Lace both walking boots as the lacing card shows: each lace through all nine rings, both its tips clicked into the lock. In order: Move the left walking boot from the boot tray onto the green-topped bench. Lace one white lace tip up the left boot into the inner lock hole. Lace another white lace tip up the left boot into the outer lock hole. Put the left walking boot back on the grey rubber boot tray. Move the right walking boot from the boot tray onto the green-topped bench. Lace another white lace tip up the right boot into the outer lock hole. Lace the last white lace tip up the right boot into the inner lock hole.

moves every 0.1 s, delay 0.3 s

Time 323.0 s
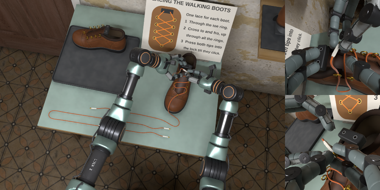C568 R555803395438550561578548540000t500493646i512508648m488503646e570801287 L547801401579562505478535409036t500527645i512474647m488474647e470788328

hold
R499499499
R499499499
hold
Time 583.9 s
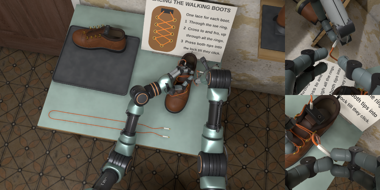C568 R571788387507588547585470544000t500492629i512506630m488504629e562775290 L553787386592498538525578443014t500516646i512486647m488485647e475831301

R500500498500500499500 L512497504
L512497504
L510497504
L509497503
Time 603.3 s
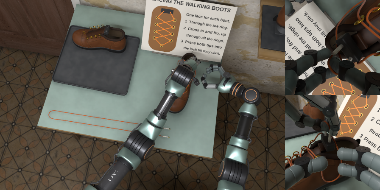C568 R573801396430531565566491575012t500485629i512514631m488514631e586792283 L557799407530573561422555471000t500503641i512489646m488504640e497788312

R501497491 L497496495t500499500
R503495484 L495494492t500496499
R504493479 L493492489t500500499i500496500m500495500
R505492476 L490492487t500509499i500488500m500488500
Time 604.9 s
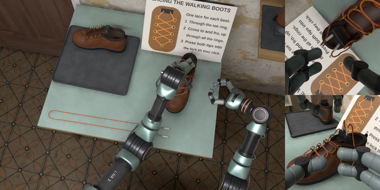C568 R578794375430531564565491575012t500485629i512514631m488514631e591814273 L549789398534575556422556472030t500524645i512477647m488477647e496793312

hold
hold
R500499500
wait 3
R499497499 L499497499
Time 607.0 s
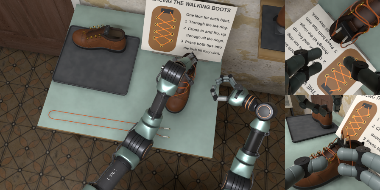C568 R578785375430531564565491575012t500485629i512514631m488514631e591804273 L549779398534576556422556472030t500524645i512477647m488477647e495784312

B494551448
B493558441
B493563436
B494562436
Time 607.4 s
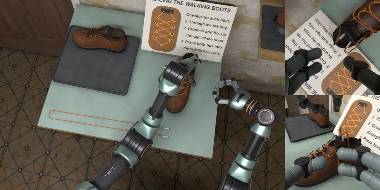C568 R580785370436531570571491569012t500485629i512514631m488514631e582804266 L553779395538576553420556479030t500524645i512477647m488477647e492784315

B494559439
R499499500 B494550447
B495539459
B496526473
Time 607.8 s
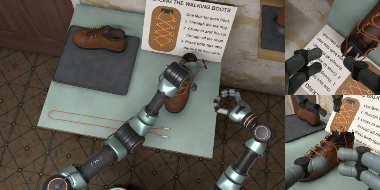C568 R582785360450531581583491555012t500485629i512514631m488514631e566804257 L560779389547576545417556493030t500524645i512477647m488477647e485784321

B498511488
hold
hold
hold
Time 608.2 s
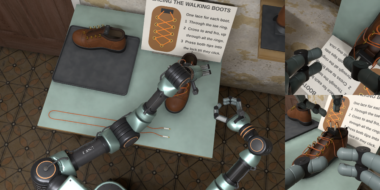C568 R582785354458531585588491546012t500485629i512514631m488514631e557804253 L563779386552575540417556502030t500524645i512477647m488477647e483784324

hold
hold
hold
hold
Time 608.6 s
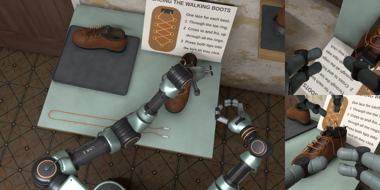C568 R583785353458531585588491546012t500485629i512514631m488514631e558804253 L565779385552576540417556502030t500524645i512477647m488477647e483784324

hold
R503497492500501498500 L498499500497495498500t500508500i500491500m500491500
R507496483499502494500 L496500501494488495500t500517500i500483500m500483500
R514494470498504490500 L494501503489479491500t500524500i500476500m500476500
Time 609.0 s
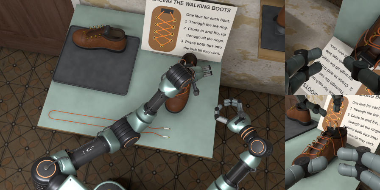C568 R583785353458531585588491546012t500485629i512514631m488514631e558804253 L564779385552576540417556502030t500524645i512477647m488477647e483784324

R517491459498505486500 L493502504486471488500t500526500i500473500m500473500
R517491451497505483500 L492501505484466486500t500520500i500479500m500479500
R515491446495506481500 L492502505482463484500
R510492445494506480500 L492502505483463483500
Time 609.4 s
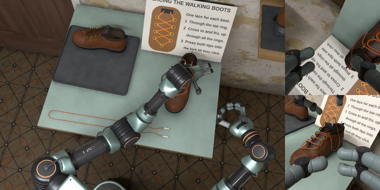C568 R587784345465537586589483543012t500485629i512514631m488514631e561807246 L563780386550576542424561478068t500544646i512458647m488458647e483784324

R505493445494506480500 L491502506484462483500
R500495451493505481500 L491501505485462482500
R497496460494504484500 L491501505486463482500
R496497474496502489500 L491502506486463482500
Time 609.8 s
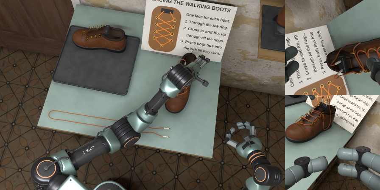C568 R592781322485551585585462537012t500485629i512514631m488514631e567811230 L560781389543578547463562431100t500559646i512442647m488442647e483783324

R498499486497501494500 L491501506487462481500
R499499495 L491500506488461481500
L491501505489462480500
L490500505490462480500
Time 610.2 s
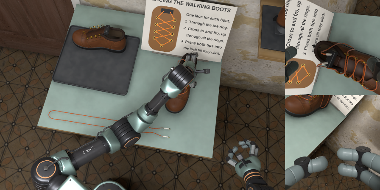C568 R592780308500558581578449536012t500485629i512514631m488514631e569811221 L557782391536579550513549414100t500559646i512442647m488442647e483783324

L490500504490463480500
L491499504492466482500
L493500503494472485500
L495500502496481490500
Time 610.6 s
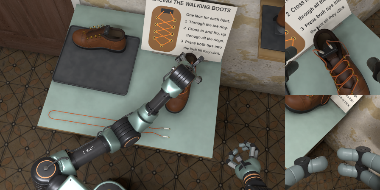C568 R592780307501559580578449537012t500485629i512514631m488514631e570811220 L553783394528579555573519435100t500559646i512442647m488442647e484782324

L496499500498490494500
L497499500499496498500
hold
hold
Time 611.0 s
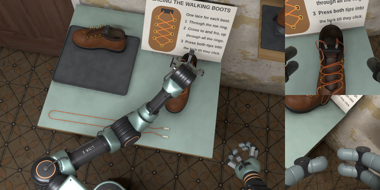C568 R592780307501559580578449537012t500485629i512514631m488514631e570811220 L551783395523579556592500461100t500559646i512442647m488442647e484781324

hold
L499505501
L499512502
L500524503
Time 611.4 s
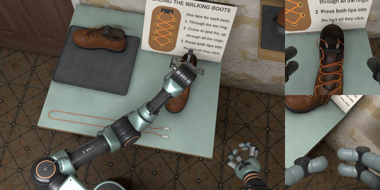C568 R592780307501559580578449537012t500485629i512514631m488514631e570811220 L551783395523579556594498465100t500559646i512442647m488442647e484781325

L501532505500501500500
L501539506
L501539506
L501538505
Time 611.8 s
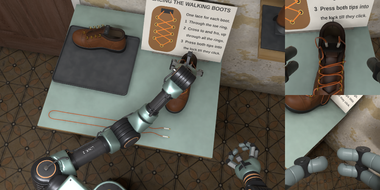C568 R592780307501559580578449537012t500485629i512514631m488514631e570811220 L552792397523580556593499464100t500559646i512442647m488442647e483786324

L501534504502500499500
L500533504503500499500
L500529503503500500500
L499523502503499500500
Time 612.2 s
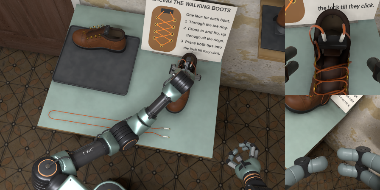C568 R592780307501559580578449537012t500485629i512514631m488514631e570811220 L553806399523579556593499464100t500559646i512442647m488442647e481792323

L500516501
L499509500
L499503500501500500500
L498500500
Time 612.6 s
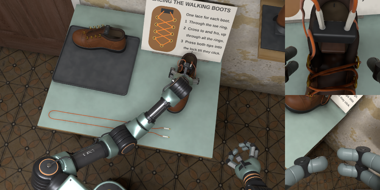C568 R592780307501559580578449537012t500485629i512514631m488514631e570811220 L553819400523577560594500465100t500559646i512442647m488442647e479799320

hold
hold
Lt500495500i500503500m500503500
Lt500487500i500511500m500511500
hold
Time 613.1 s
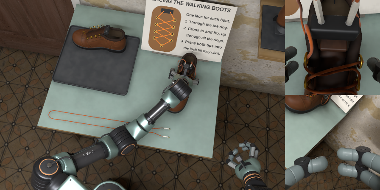C568 R592780307501559580578449537012t500485629i512514631m488514631e570811220 L553820401523576560594500465100t500559646i512442647m488442647e479800320

Li500511500m500511500
Lt500496500i500511500m500511500
Lt500496500i500511500m500511500
Lt500494500i500511500m500511500
Lt500492500i500499500m500499500
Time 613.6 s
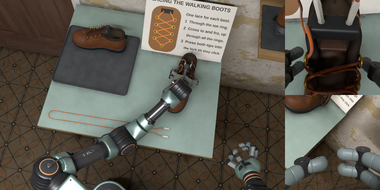C568 R592780307501559580578449537012t500485629i512514631m488514631e570811220 L553820401523576560594500465077t500548646i512454647m488454647e479800320

Lt500501500i500501499m500501499
Lt500492500i500507499m500507499
Lt500482498i500517498m500517498
Lt500470494i500525495m500525495
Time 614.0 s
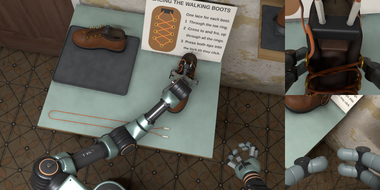C568 R592780307501559580578449537012t500485629i512514631m488514631e570811220 L553820401523576560594500465071t500547646i512459647m488459647e479800320

Lt500468492i500527494m500527494
Lt500468492i500527494m500527494
Lt500468492m500527494
Li500527494
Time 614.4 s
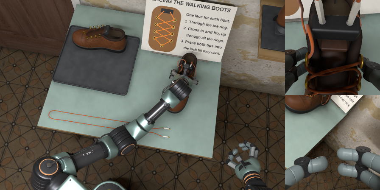C568 R592780307501559580578449537012t500485629i512514631m488514631e570811220 L553820401523576560594500465065t500543645i512461646m488460647e479800320

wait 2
L499496499
L499491499
L494482499500503499500
L487473500501506499500
L472474500500511500500
L460478500500516500500
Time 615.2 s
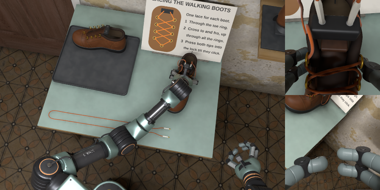C568 R592781307501560580578449537012t500485629i512514631m488514631e570811220 L553819401523577560593500464065t500543645i512461646m488461647e479800320

L449485502500521500500
L443489502500525500500
L441493503500527500500
L442494503500528500500
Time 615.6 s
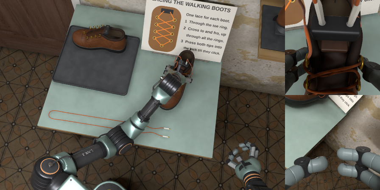C568 R592780307501559580578449537012t500485629i512514631m488514631e570811220 L542810401534576555585500448065t500543645i512461646m488461647e471809324

L444495504500528501500
L443495504500528501500
L443496506500528500500
L443496507499527500500
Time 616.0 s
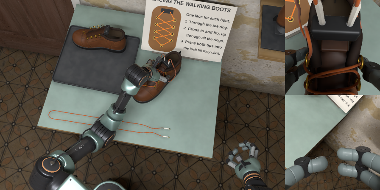C568 R592780307501559580578449537012t500485629i512514631m488514631e570811220 L522808403550576541564500423065t500543645i512461646m488461647e454817334

L441496510499527500500
L440496511499526500500
L441497512500523500500
L441497513500520500500
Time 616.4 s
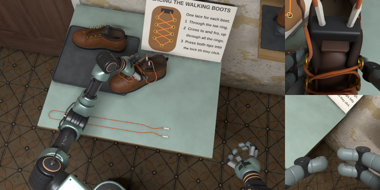C568 R591780307501560580578449537012t500485629i512514631m488514631e570811220 L497808406563576516524500403065t500543645i512461646m488461647e418812351

L442499512500516500500
L444501511500512500500
L450506509501509500500
L457510508500507501500
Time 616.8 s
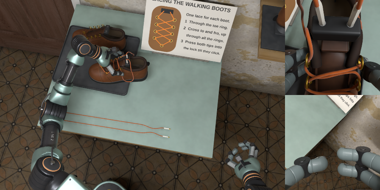C568 R591780307501560580578449537012t500485629i512514631m488514631e570811220 L473808413564576495492500400065t500543645i512461646m488461647e401802355

L472512504
L485510501500501501500
L494505499
L498500499
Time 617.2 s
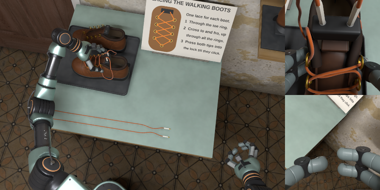C568 R591780307501560580578449537012t500485629i512514631m488514631e570811220 L454812418564576487480500402065t500543645i512461646m488461647e393797355

hold
hold
hold
hold
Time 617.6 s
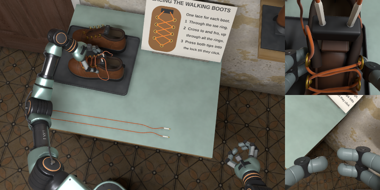C568 R591780307501560580578449537012t500485629i512514631m488514631e570811220 L452815418563576486479500402065t500543645i512461646m488461647e392797355

L500496497
L501496497
hold
hold
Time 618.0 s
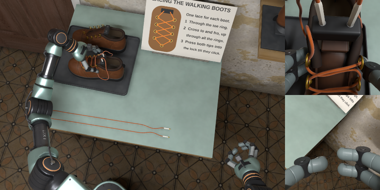C568 R591780307501560580578449537012t500485629i512514631m488514631e570811220 L452815418563576487479500402065t500543645i512461646m488461647e392798355

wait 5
L500499497
L500500497
L499502498
L499504499
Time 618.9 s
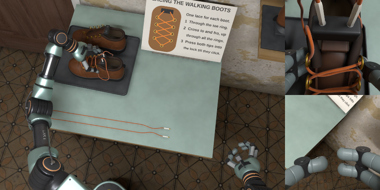C568 R591780307501560580578449537012t500485629i512514631m488514631e570811220 L452814418563576487479500402065t500543645i512461646m488461647e392798355

L499506498
L500505498
L500502498
L500502498
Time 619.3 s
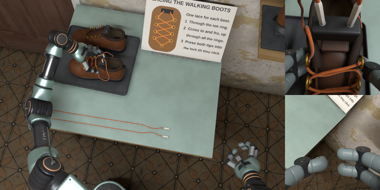C568 R591780307501560580578449537012t500485629i512514631m488514631e570811220 L452816418563576487479500402065t500543645i512461646m488461647e392798354

L499502498t500478497i500517498m500517498
Lt500498501i500498501m500498501
Lt500512500i500485500m500485500
L499501499t500515500i500483499m500483499
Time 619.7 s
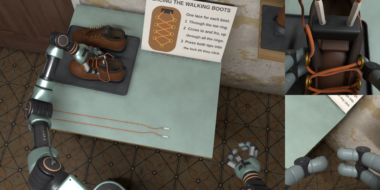C568 R591780307501560580578449537012t500485629i512514631m488514631e570811220 L453819418563576487479500402065t500543645i512461646m488461647e392799354

Lt500514499i500484499m500485499
Lt500506500i500493500m500494500
Lt500501500i500499500m500499500
Lt500499500
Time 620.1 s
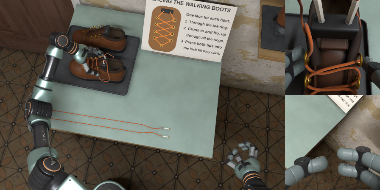C568 R591780307501560580578449537012t500485629i512514631m488514631e570811221 L452819418563577487479500402091t500555646i512447647m488447647e392799354

Lt500499500
hold
hold
hold
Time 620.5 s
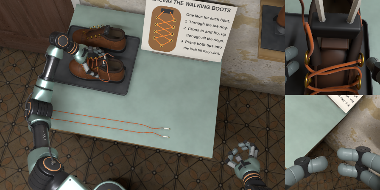C568 R591780307501560580578449537012t500485629i512514631m488514631e570811221 L452819418563577487479500402097t500557645i512444647m488444647e392799354

hold
L499499499
hold
hold
L500499499
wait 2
L499494499
L498487499
L497477499501500500500
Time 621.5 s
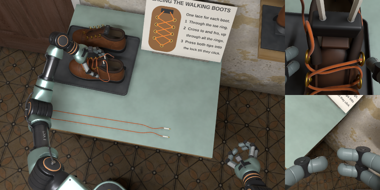C568 R591780307501560580578449537012t500485629i512514631m488514631e570811221 L452819418563577487479500402097t500557645i512444647m488444647e392799354

L496470499501500499500
L495463499501499499500
L494459499502498498500
L493453499503497497500
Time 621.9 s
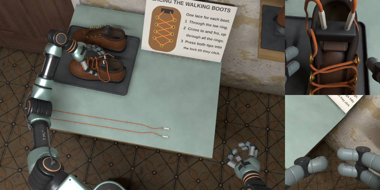C568 R591780307501560580578449537012t500485629i512514631m488514631e570811221 L451812418563576487479501402097t500557645i512444647m488444647e392796355

L492452499504496496500
L492456499504497496500
L493463499503497496500
L496476499502498497500
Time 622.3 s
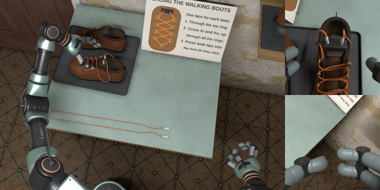C568 R591780307501560580578449537012t500485629i512514631m488514631e570811221 L448793419567574493483505402097t500557645i512444647m488444647e389790357

L498487499
hold
hold
hold
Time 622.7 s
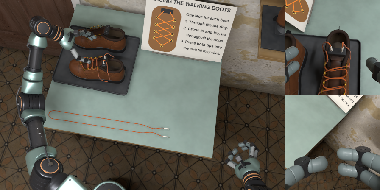C568 R591780307501560580578449537012t500485629i512514631m488514631e570811221 L446783419570572497487509401097t500557645i512444647m488444647e388786358

hold
B500501499
B500509491
B499523477
L498500500 B499539462
B499551451
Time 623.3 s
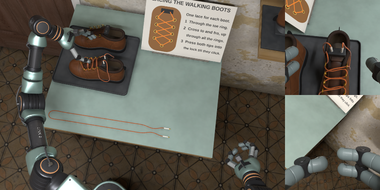C568 R591780307501560580578449537012t500485629i512514631m488514631e570811221 L447782419570572497487509401097t500557645i512444647m488444647e388786358

B500557445
B500555446
B500548453
B500535465
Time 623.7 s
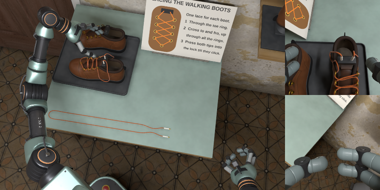C568 R588780301509559580581449529012t500485629i512514631m488514631e557811218 L454782427569572490477509403097t500557645i512444647m488444647e390786372

B500518482
hold
hold
hold
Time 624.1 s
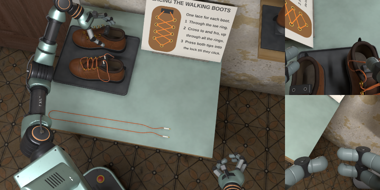C568 R580780297520560578584449518012t500485629i512514631m488514631e540811217 L465783439567571481464508407097t500557645i512444647m488444647e395786392

hold
hold
hold
hold
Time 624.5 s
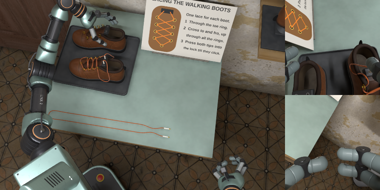C568 R581780295520559578584449517012t500485629i512514631m488514631e539811217 L467782439567572480463509407097t500557645i512444647m488444647e395786394

hold
L495498506501498500500t500502500i500498500m500498500
L488497516501495500500
L477496529501492500500
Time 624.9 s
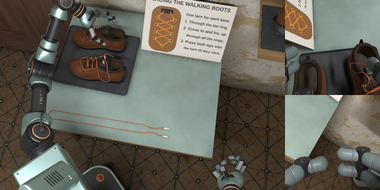C568 R580780296520560578584449517012t500485629i512514631m488514631e539811217 L467782439567572480463509407097t500557645i512444647m488444647e395786394

L468497539501489500500
L463498541501488500500
L465500534501490500500
L474500523501493500500
